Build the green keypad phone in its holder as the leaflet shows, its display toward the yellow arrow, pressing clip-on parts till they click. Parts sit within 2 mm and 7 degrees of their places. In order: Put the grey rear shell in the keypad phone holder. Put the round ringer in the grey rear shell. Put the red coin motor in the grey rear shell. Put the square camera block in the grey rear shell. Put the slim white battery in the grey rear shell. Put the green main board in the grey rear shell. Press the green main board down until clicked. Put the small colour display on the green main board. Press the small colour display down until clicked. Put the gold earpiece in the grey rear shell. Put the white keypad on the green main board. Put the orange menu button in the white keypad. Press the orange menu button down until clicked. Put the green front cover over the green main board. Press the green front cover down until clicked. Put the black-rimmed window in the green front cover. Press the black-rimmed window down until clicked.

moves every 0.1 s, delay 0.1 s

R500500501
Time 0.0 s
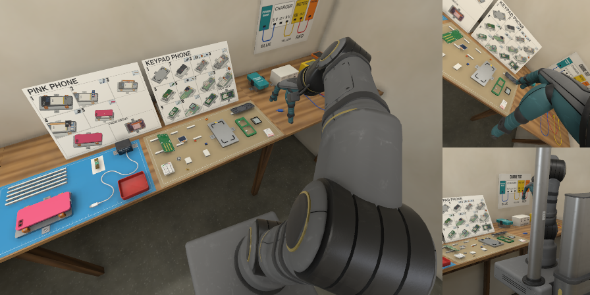C552 R543592357500600500467500594081t513490603i518589604m503590605e528546260

B503497501
B510490505
B519480510
B528471515
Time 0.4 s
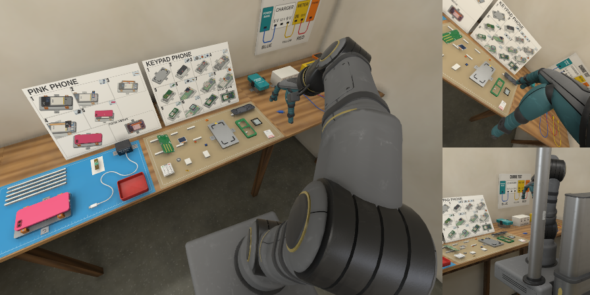C551 R539593359500600500467500594081t513490603i518589604m503590605e524547261

B536464519
B541459521
B544456522
B545455523
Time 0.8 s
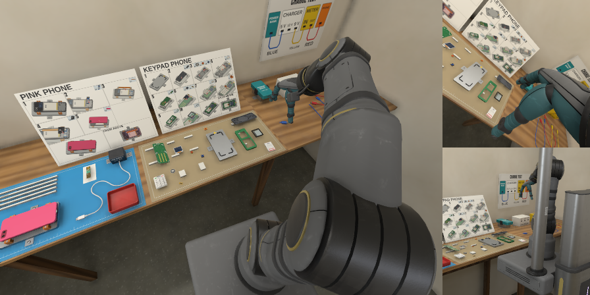C552 R543591359500600500467500594081t513490603i518589604m503590605e528546262

B543457522
B538462520
B532468517
B524476512
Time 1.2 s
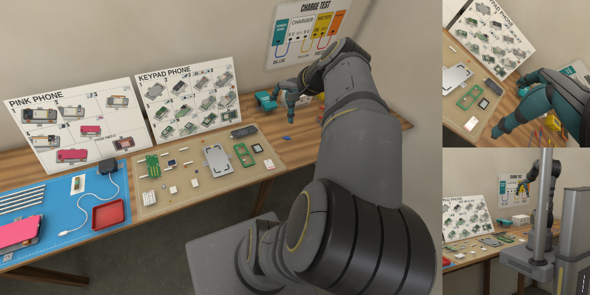C551 R543591362500600500465500594081t513490603i518589604m503590605e528545262

B514486507
hold
hold
hold
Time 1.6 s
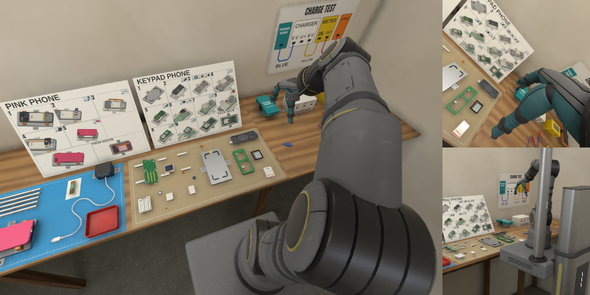C552 R544593352500600500467500594081t513490603i518589604m503590605e529547254

hold
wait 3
R499501501
R497504503498499500500
R493508505495498499500
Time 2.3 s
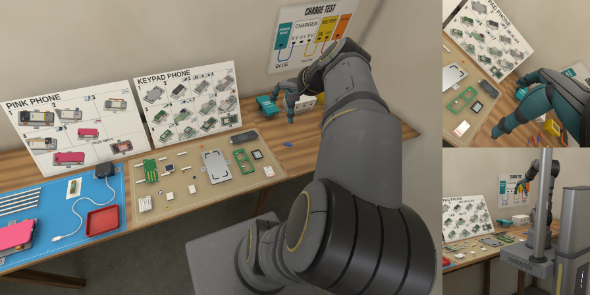C551 R548589366500600500466500594081t513490603i518589604m503590605e534543268

R488514508492497499500e498498517
R482520509489495499500e497498523
R477527511486494499500e498498530
R473533511483493501500e501499535
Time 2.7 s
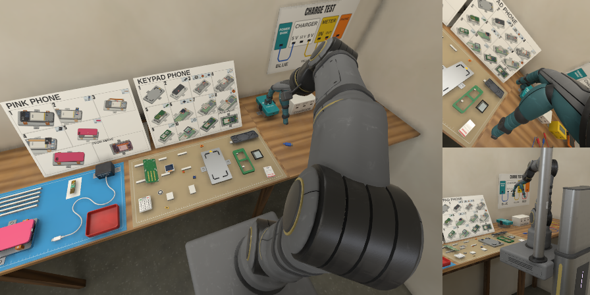C551 R545593367501600492463508593081t513490603i518589604m503590605e533543273

R468538510481491503500
R464541508479490505500
R460541506479489508500e516506545
R458538503479489511500e522510545
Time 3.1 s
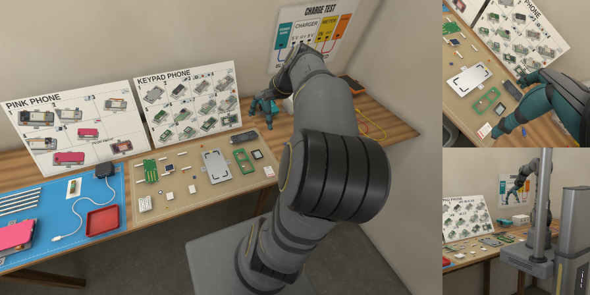C551 R534605370501596471454526585081t513490603i518589604m503590605e534543286

R456530500480489516500e530514543
R455518497481488520500e536518539
R458505496484488523500e541521534
R467495494489486523500e546524527
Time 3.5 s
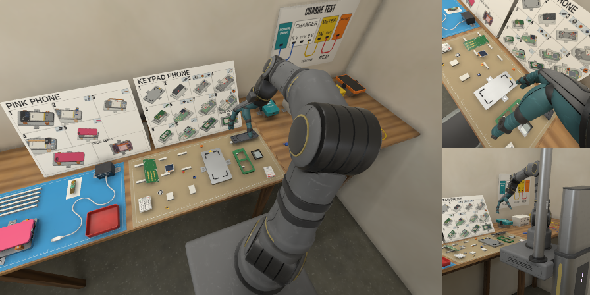C552 R515620356492585448439537570081t513490603i518589604m503590605e539551288

R482494492496483519500e549526519
R498498492504479512500e551528510
R511501493513477506500e551529503
R520499498521477503500e550530495
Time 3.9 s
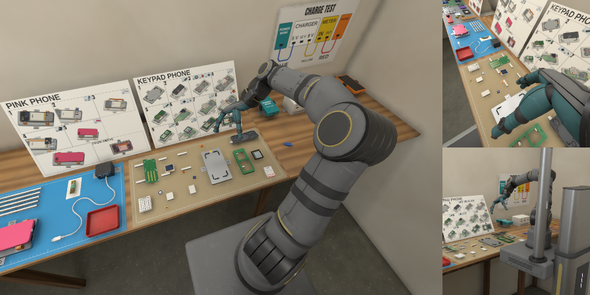C552 R507619353485578439419527553081t513490603i518589604m503590605e555559296

R525493503526480502500e547530489
R528487508529484501500e542529485
R529481511529488500500e537527482
R529478512528492499500e531524481
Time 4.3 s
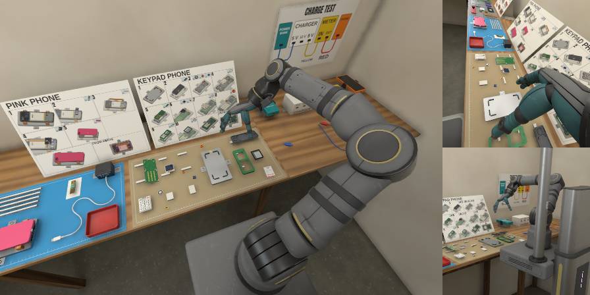C552 R515618354496592460408512537081t513490603i518589604m503590605e571569293

R528477512525495499500e525521482
R526479510521498498500e519517484
R521482508517499498500e514513487
R514488505511500499500e509509491
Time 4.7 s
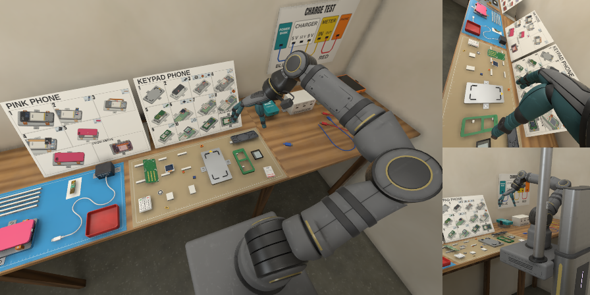C551 R528608371499599487405503532081t513490603i518589604m503590605e585573300

R507493503506500499500
hold
hold
hold
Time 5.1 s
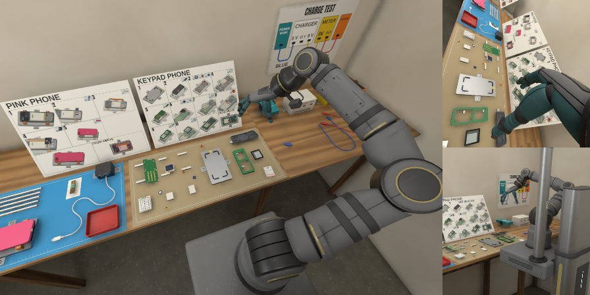C551 R533604373500600500405500532081t513490603i518589604m503590605e587575298

hold
Ri499500500m500492500
Ri497500500m500471494
Ri496500500m501453476
Ri496500500m502457464
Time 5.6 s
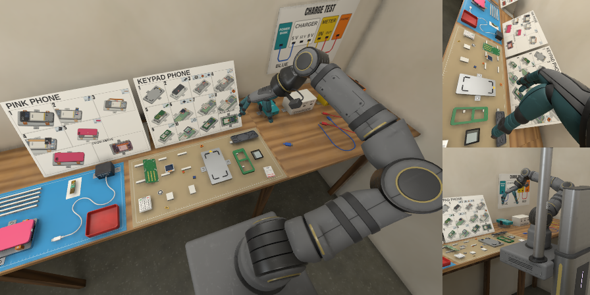C552 R529608360500600500405500532078t513490603i516589604m503571603e583579284

Rm502475467
hold
Rm500498492
Rm500500495
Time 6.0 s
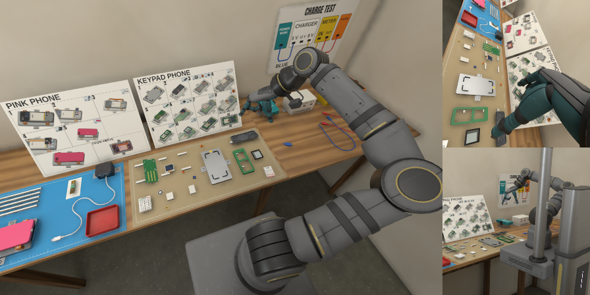C552 R529608360500600500405500532060t513489603i513588604m505536567e583579284

R500502502t500503501i500496501
R500508506500503499500t500508501i500491498
R500517512499508498500t500511497i500488492m500500499
R499531520499515497500t500512492
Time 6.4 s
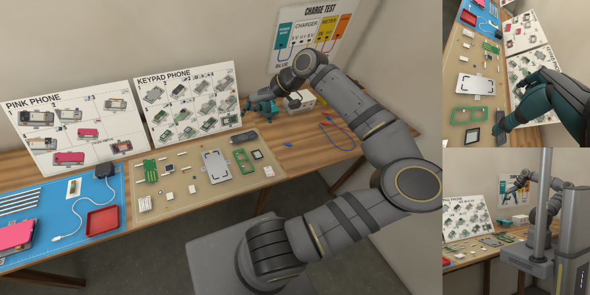C551 R533606374501600500406501533052t513494604i513580606m505537563e587575298

R499543529498520496500t500511497i500497501m500500499
R499555536497525494500t500499498i500502500
R498561541497529493500t500500497i500500498
R499565543496531493500t501510497i501488496m500500499e478494533
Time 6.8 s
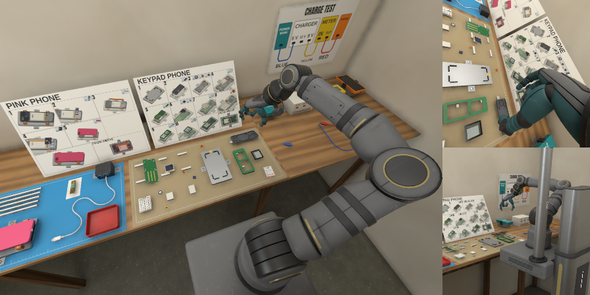C551 R532618382505600496414506551039t513505601i513575602m505537562e584573301

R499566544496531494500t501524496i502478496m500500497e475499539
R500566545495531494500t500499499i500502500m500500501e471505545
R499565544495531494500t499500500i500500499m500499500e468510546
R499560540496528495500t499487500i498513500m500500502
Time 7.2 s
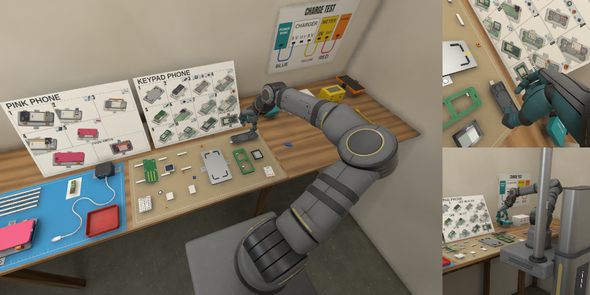C552 R528647385510598485443518580024t513515598i514564598m505537561e572576301

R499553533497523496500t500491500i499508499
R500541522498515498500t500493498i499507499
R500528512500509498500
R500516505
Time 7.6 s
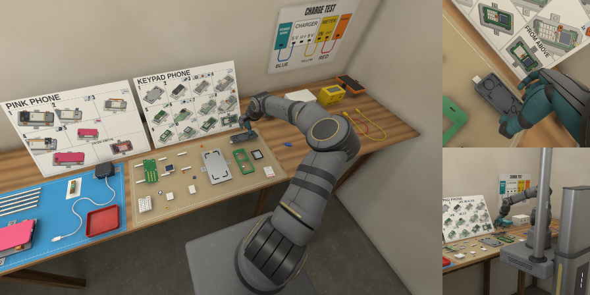C552 R528664395509597478465524591038t513505597i512574597m505537562e563582314

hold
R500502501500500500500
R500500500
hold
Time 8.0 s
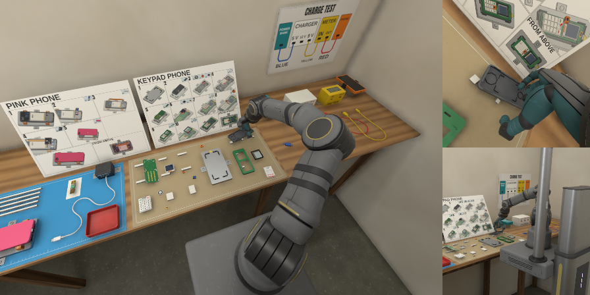C552 R528667396509597479467523591039t513504596i512574597m505537562e561584316

hold
R499495501501498501500
R497488504503494502500
R492488509506484506500
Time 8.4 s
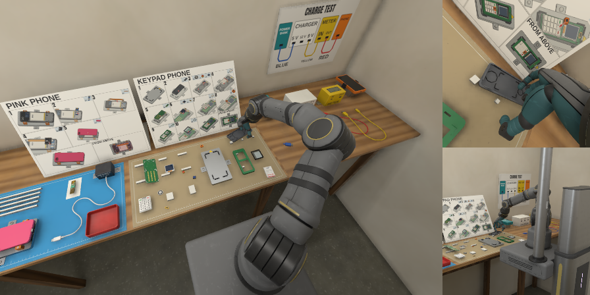C552 R528666396509597479466523591039t513504596i512574597m505537562e561584316

R487493516510473509500
R487504516511473510500
R491513512508481507500
R496514506504491504500
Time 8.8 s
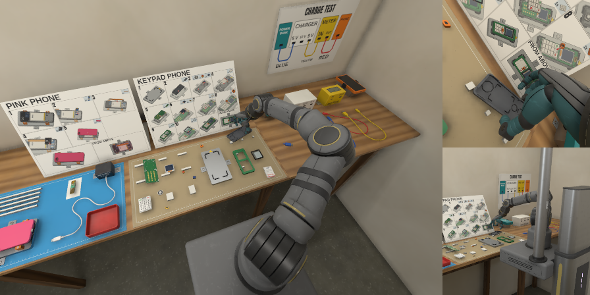C552 R524665401504600491441510580039t513504596i512574597m505537562e566591316

hold
R500504501
R500501500
hold
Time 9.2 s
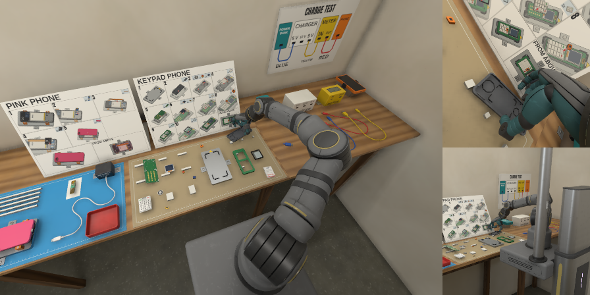C552 R523668402502600493437507577039t513504596i512574597m505537562e567596317

hold
R500505500
R500510500
R500513500e501509502
R500512500e502510501
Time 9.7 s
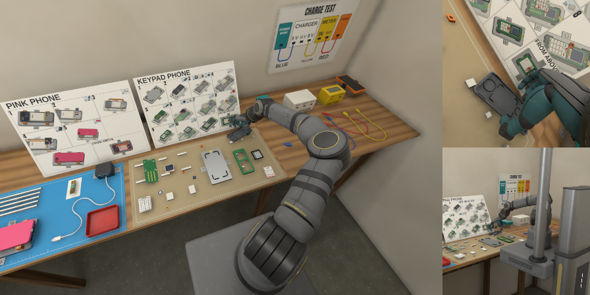C552 R523669402502600493437507577039t513504596i512574597m505537562e567597317

R500508500501500500500e502506500
hold
hold
hold
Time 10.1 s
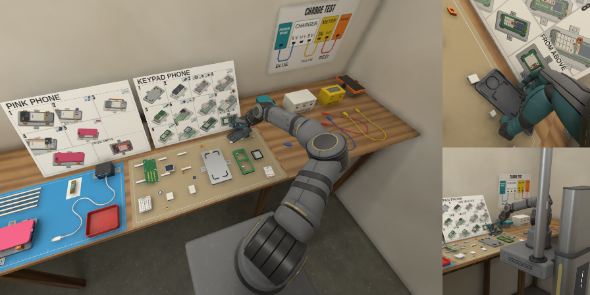C552 R523673402502600494437506577039t513504596i512574597m505537562e568599317

R499501501t500503497i500498497
R499502501t500505495i500495495
R500503501
R500503501t500505497i500496497
R500502500t501505499i501496499
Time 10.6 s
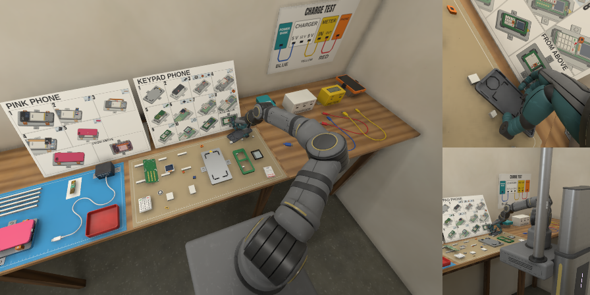C552 R523673402502600494437506577032t513508592i513569592m505537562e568599317

Ri500499500
Rt501505500i500501500
Rt500504500
hold
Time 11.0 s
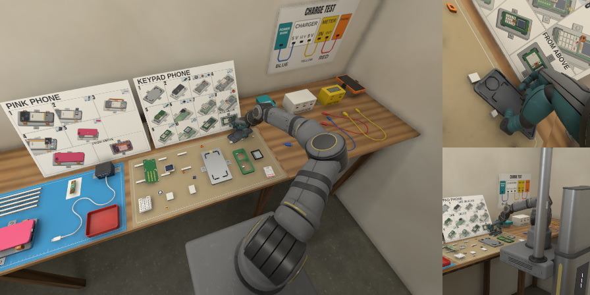C552 R523674402502600494437506577026t514514591i513568591m505537562e568600318

Rt500502500
hold
Rt500501500
Rt500498500i500498500
Rt500500499i501496499m500500498
Rt500501499i501495499m500500497
Rt500502499
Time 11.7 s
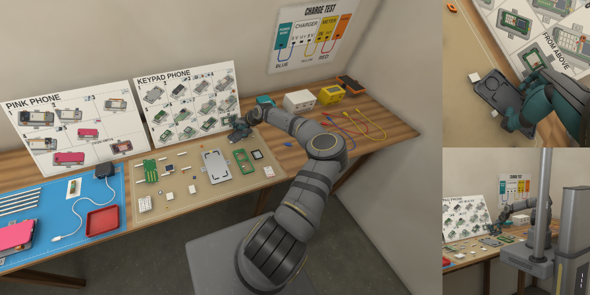C552 R523674402502600494437506577024t513516591i513566591m505537562e568600318

Rt500502500i500497500m500500497
R500500500t500502500m500500497
hold
Rt500502500i500497500m500500497
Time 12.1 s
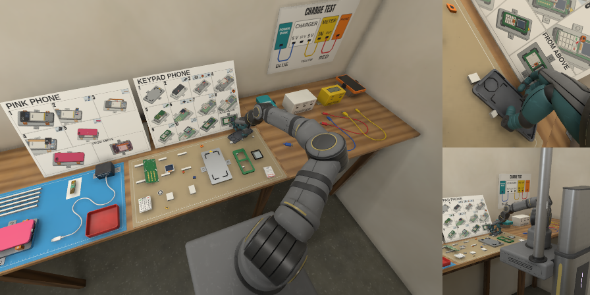C552 R523674402502600494437506577020t513518590i514564591m505537558e568600318

R500499500t500502500
R500496500i500496500m500500498
R501492499t501502500m500501498
R500489499
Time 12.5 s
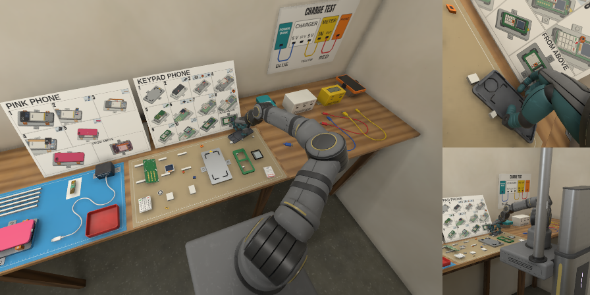C552 R523673402502600494437506577017t513520590i514562591m505537555e567599318

R500489500t501502499i501497499
R500493500t500502500
Ri500497499
Rt500501500i500497500
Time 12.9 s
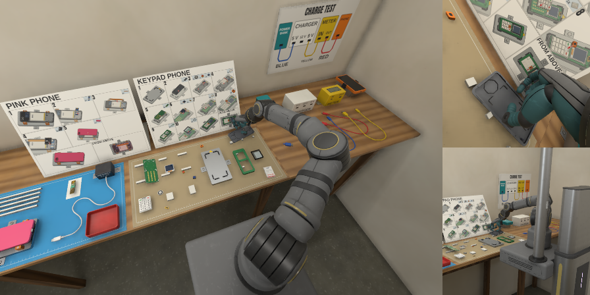C552 R523670402502600494437506577014t514522590i514560591m505538554e568598317

Rt500501500
Rt500501500i500497500
Rt500502500i500496499
hold
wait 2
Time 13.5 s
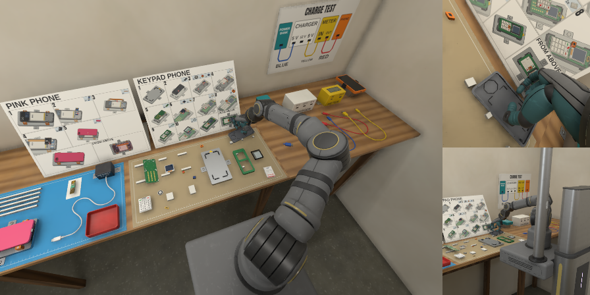C552 R523670402502600494437506577012t514524590i514559591m505538554e568598317

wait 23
R502498498500502505500
R504497497501504512500t500498501i500498500m500499501
R506495496502506521500t499490505i499506504m500499504
R508494495503507528500t499484506i499513505m500499506
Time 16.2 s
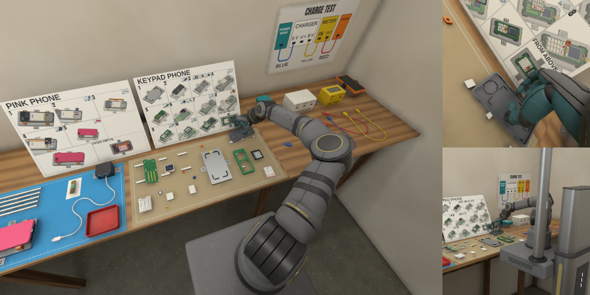C552 R524669402494600494439501579012t514524590i514560592m505537554e569598316

R507493496504506527500t499483505i499514504m500499507
R507493498504505522500t499487502m500500505
R504496499503502513500
hold
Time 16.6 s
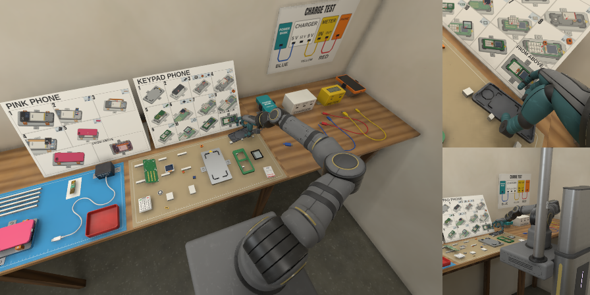C552 R525667401466594500447481583036t513506596i513574597m505536562e578609309

R500499500
hold
hold
hold
R499503500499502493500
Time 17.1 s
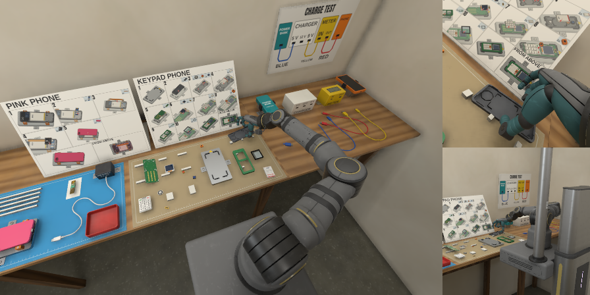C552 R525667401463593501448478583039t513504596i513574597m505537562e580612307

R498506501499504486500
R497511501498506476500
R497513501498506471500e466443520
R499513502499505475500
